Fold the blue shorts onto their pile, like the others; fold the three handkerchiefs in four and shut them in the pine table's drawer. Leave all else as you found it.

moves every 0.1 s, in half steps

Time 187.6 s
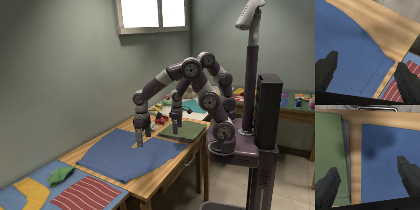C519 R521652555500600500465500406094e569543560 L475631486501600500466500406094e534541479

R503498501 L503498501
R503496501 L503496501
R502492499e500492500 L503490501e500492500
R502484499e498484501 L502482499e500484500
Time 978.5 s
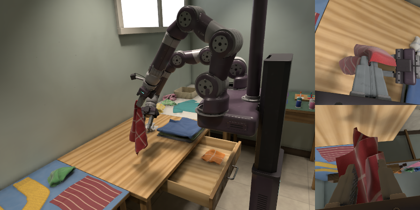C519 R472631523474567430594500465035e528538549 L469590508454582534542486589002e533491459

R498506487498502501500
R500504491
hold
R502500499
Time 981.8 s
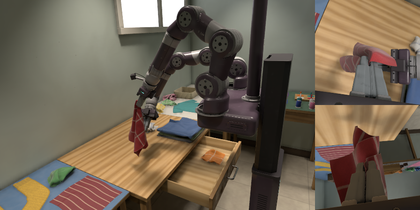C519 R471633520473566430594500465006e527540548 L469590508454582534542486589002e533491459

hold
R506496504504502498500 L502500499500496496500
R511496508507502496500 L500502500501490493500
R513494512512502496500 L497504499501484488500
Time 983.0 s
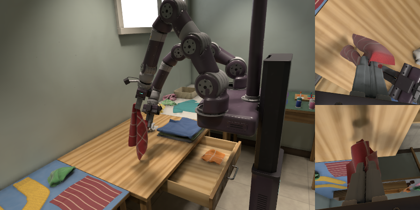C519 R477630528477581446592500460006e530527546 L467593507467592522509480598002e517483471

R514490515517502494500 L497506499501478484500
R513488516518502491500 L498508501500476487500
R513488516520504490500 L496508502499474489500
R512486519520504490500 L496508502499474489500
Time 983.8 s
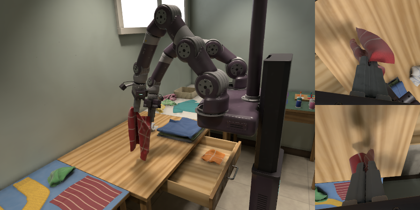C519 R481625535486594470590500456006e533516541 L465597507478597511471483594002e511487475

R511482517521504489500 L498510501497474490500
R511482517521502489500 L496510502497474490500
R509480518520504490500 L496512502498474492500
R511482517521504489500 L498512501498474492500
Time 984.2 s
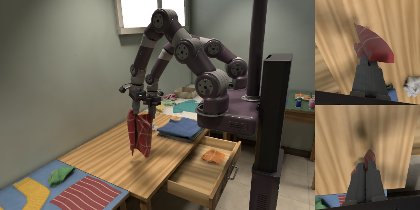C519 R483621539493599487588500453006e533512537 L463601508484599505449488585002e508491478

R511480517524504490500 L499510503497476495500
R511478517525506492500 L499512503499476498500
R510478515527506491500 L499512503500476500500
R509476518529506490500 L499512503500476500500
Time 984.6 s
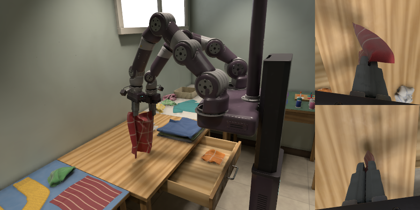C519 R485617543500600505586503449006e534510533 L462604508486599501434490574002e506493480

R506474517529506490500 L497512504501476502500
R506474517527504491500 L498514505499478503500
R508474516525504492500 L500514504498478501500
R507476514523506493500 L502510504500480500500
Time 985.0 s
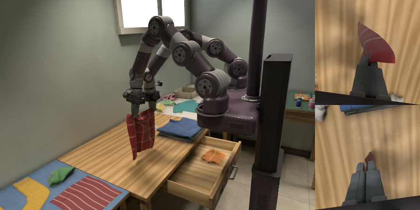C519 R486611547506597524585508447006e534509529 L461607509486599498422490561002e505496483

R505482511520504495500 L501508502500486500500
R504486507513502496500 L501506502500490500500
R504490504508502498500 L503502501501494502500
L502500499
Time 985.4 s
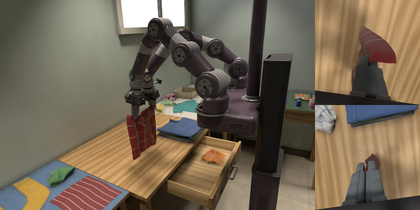C519 R486608548510593534584511446005e534509526 L461609510486599497417490554002e504497484

L501498497498500501500
hold
hold
hold
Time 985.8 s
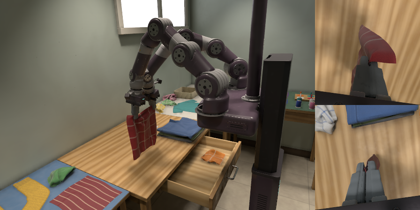C519 R486608548510593534584511446005e534509526 L461609510486599497417490554002e504498484

hold
hold
hold
hold
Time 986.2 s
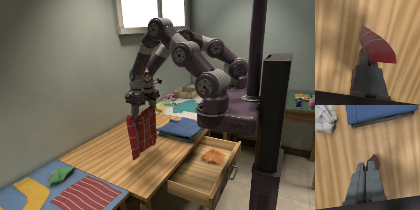C519 R486608548510593534584511446005e534509526 L461609510486599497417490554002e504498484

hold
hold
hold
hold
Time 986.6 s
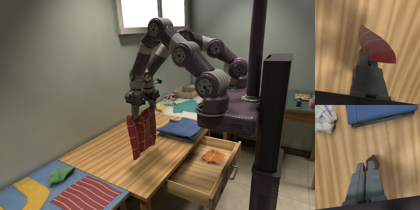C519 R486608548510593534584511446005e534509526 L461609510486599497417490554002e504498484

hold
hold
hold
hold
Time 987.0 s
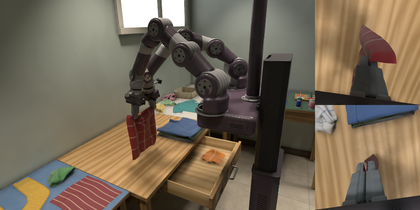C519 R486608548510593534584511446005e534509526 L461609510486599497417490554002e504498484

hold
hold
hold
hold
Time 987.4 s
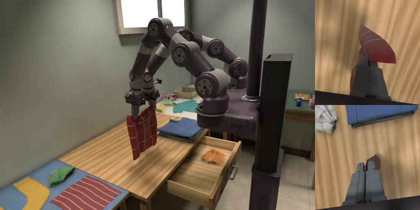C519 R486608548510593534584511446006e534509526 L461609510486599497417490554002e504498484

hold
hold
hold
hold
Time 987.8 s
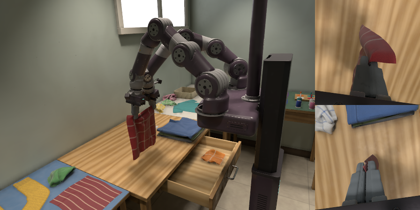C519 R486608548510593534584511446005e534509526 L461609510486599497417490554002e504498484

hold
hold
hold
hold
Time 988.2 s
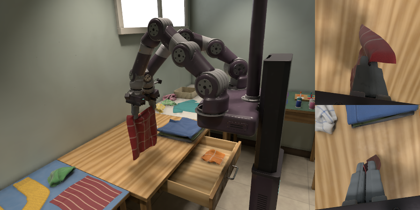C519 R486608548510593534584511446005e534509526 L461609510486599497417490554002e504498484

hold
hold
hold
hold
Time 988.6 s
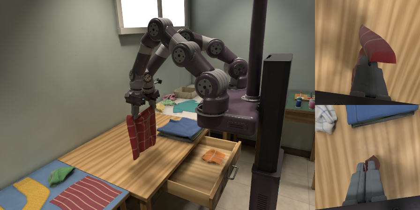C519 R486608548510593534584511446005e534509526 L461609510486599497417490554002e504498484

hold
hold
hold
hold
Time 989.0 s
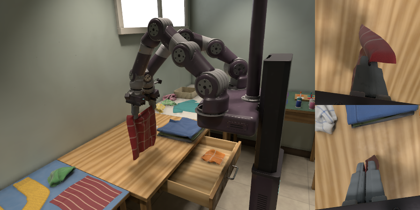C519 R486608548510593534584511446005e534509526 L461609510486599497417490554002e504498484

hold
R486500512501500502500 L485498510502500504500
R465502524503500505500 L464498522503500505500
R446506536504500509500 L445502534506500508500
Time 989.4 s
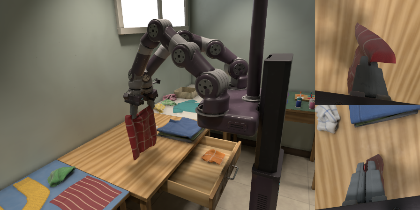C519 R482609551509593535583513446005e532512527 L458609512484599498417488554002e502499485

R436508541505498511500 L436504541507500510500
R438510538506498513500 L440504537508502512500
R452514529506500513500 L453506530508502512500
R470516517504500513500 L471508519507500510500
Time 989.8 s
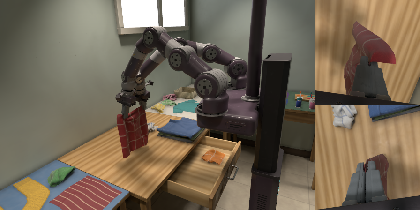C519 R469611559502592539582521447005e527521530 L445610520478597504418479553002e498506487

R487518509504498512500 L487512509506500508500
R496526504 L496522504504500507500
R499532503 L500532500
R501536502 L500536500
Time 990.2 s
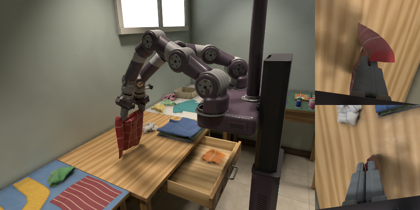C519 R467616560497591540581525448005e526525531 L443615522474596506419475552002e496510488

R504536498 L502534499
R513532494499500498500 L511530495499500498500
R521524489498500496500 L521524487498500496500
R530520483498500496500 L530522483498500496500
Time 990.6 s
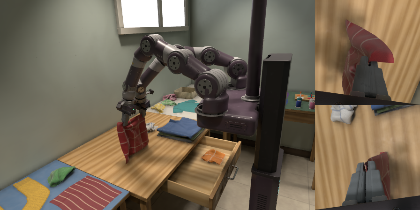C519 R469625559499592540582524448005e525528530 L444623521476597506418476553002e494513490

R537520479498500496500 L536520478496500497500
R538522479496500496500 L538522477496500496500
R538524479495500494500 L536524478496500493500
R538526479496500491500 L538526477495500494500
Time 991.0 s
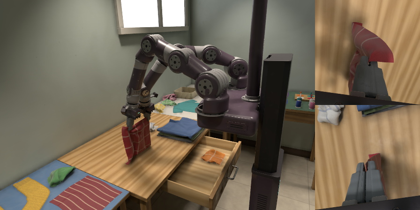C519 R476630554502593537583520447005e525527528 L452628516479598504417481553002e495514490

R538526479496502491500 L538526477495500494500
R540528478495502494500 L538526477494500492500
R539526476495500494500 L538528474494500492500
R540526478496500491500 L538526474496500493500
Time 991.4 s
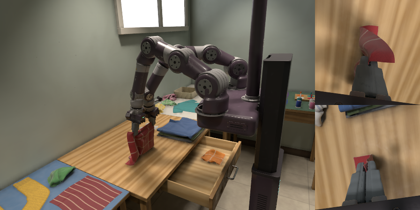C519 R484636549507594534583513446005e525529527 L460634511485599500417487554002e494516491

R540526478496500491500 L539526476496500493500
R540526478495500494500 L539526476495500494500
R538526479495500494500 L539526476495500494500
R538526479496500493500 L537526475495500494500
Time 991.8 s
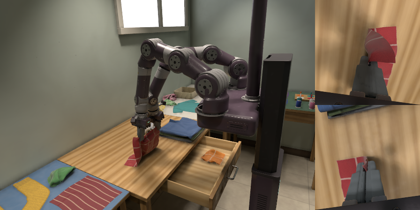C519 R491641544511594531584508446005e525530525 L467640506489599497416493554002e494518492

R538526479496500493500 L535526476495500494500
R535524480495500494500 L534522479496500496500
R532520484496500496500 L530518480496500496500
R525514487498500496500 L524514486
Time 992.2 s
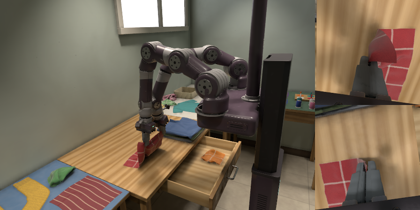C519 R499648539516595528584502446005e525533523 L475646501494600494416499555002e494521493

R518508491498500496500 L517508489499500498500
R512504496 L508502494499500498500
hold
hold
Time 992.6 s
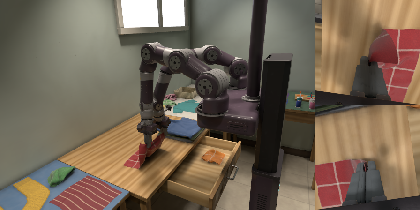C519 R501649538518595527584500446005e525534522 L477647500496600493416500555002e493522493

hold
L502498499
hold
hold
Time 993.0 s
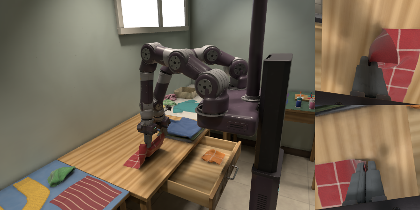C519 R501649538518595527584500446005e525534522 L477647500496600493416500555002e493522493

hold
hold
hold
hold
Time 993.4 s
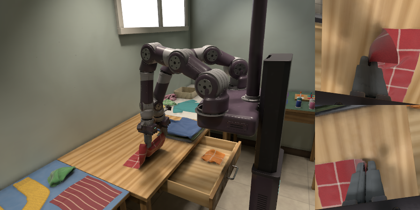C519 R501649538518595527584500446005e525534522 L477647500496600493416500555002e493522493

hold
hold
hold
hold
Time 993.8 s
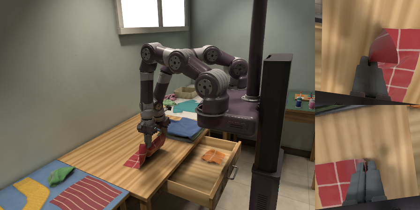C519 R501649538518595527584500446005e525533522 L477647500496600493416500555002e493522493

hold
hold
hold
hold
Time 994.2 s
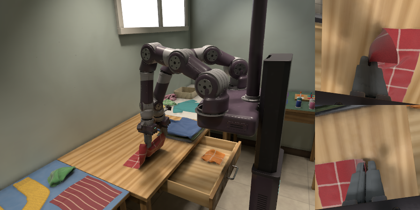C519 R501649538518595527584500446005e525534522 L477647500496600493416500555002e493522493

hold
hold
hold
hold
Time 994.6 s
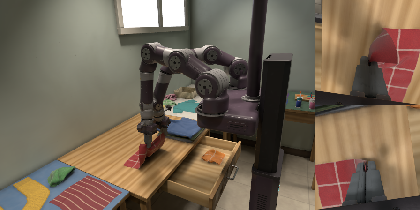C519 R501649538518595527584500446005e525533522 L477647500496600493416500555002e493522493

hold
hold
hold
hold
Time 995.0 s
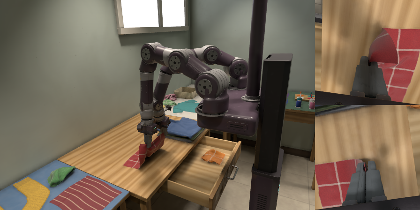C519 R501649538518595527584500446005e525534522 L477647500496600493416500555002e493522493

hold
hold
hold
hold
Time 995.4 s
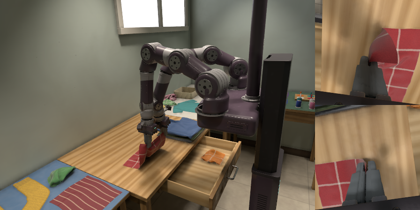C519 R501649538518595527584500446005e525533522 L477647500496600493416500555002e493522493

hold
hold
hold
hold
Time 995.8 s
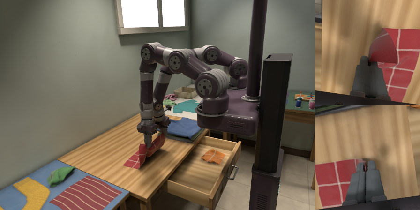C519 R501649538518595527584500446005e525533522 L477647500496600493416500555002e493522493

hold
hold
hold
hold
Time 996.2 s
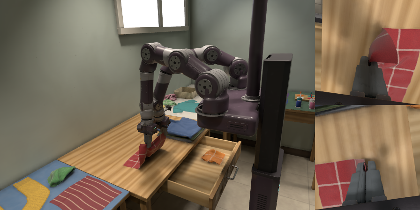C519 R501649538518595527584500446005e525533522 L477647500496600493416500555002e493522493

hold
hold
hold
hold
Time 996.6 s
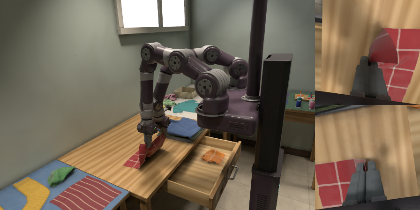C519 R501649538518595527584500446005e525533522 L477647500496600493416500555002e493522493

hold
hold
hold
hold
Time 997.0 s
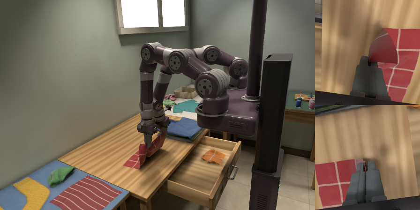C519 R501649538518595527584500446005e525533522 L477647500496600493416500555002e493522493

hold
hold
hold
hold
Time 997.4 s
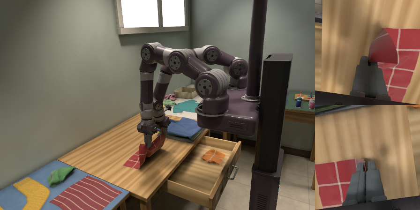C519 R501649538518595527584500446005e525534522 L477647500496600493416500555002e493522493

hold
hold
hold
R503496501
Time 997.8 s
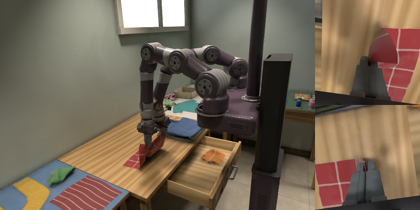C519 R501649538518595527584500446005e525533522 L477647500496600493416500555002e493522493

hold
Re501502502 L500496500e501502497
Re503502501 Le503502496
Re503502501 Le503502496
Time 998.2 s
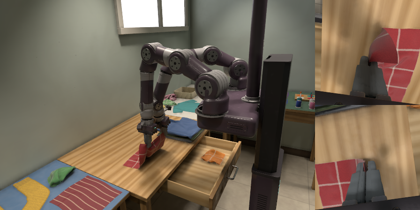C519 R501649538518595527584500446005e525533522 L477647500496600493416500555002e494522493

Re503502501 Le503502496
Re503502501 Le503502496
Re503502501 Le503502496
Re503504501 Le503502496
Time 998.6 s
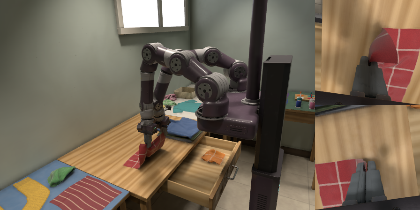C519 R501649538518595527584500446005e526534522 L477647500496600493416500555002e495523492

Re503504501 Le503504496
Re503504501 Le503502496
Re503502501 Le503502496
Re503504501 Le503502496
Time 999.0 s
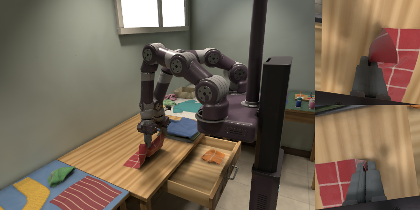C519 R501649538518595527584500446005e527534522 L477647500496600493416500554002e496523491

Re503504501 Le503504496
Re503504501 Le503504496
Re503504501 Le503504496
Re503504501 Le503504496
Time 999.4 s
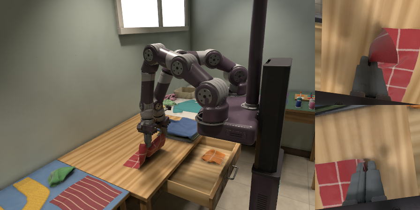C519 R501649538518595527584500446005e527535522 L477647500496600493416500554002e496523490

Re503504501 Le503504496
Re503504501 Le503504496
Re503504501 Le503504496
Re503504501 Le503504496
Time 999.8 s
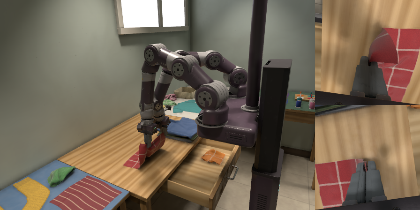C519 R501649538518595527584500446005e528535522 L477647500496600493416500554002e497524490

Re503504501 Le503504496
Re503504501 Le503504496
Re503504501 Le503504496
R503500501e503504501 Le503504496
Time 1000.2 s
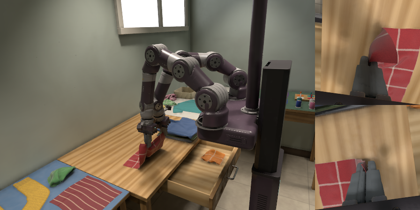C519 R501649538518595527584500446005e529536522 L477647500496600493416500554002e498524489

Re503504501 Le503504496
Re503504501 Le503504496
Re503504501 L502500499e503506496
Re503504501 Le503506496
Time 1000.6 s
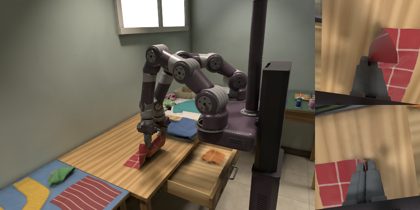C519 R501649538518595527584500446005e530536522 L477647500496600493416500554002e499525488

R503500501e503504501 Le503504496
Re503504501 Le503504496
Re503504501 Le503504496
hold
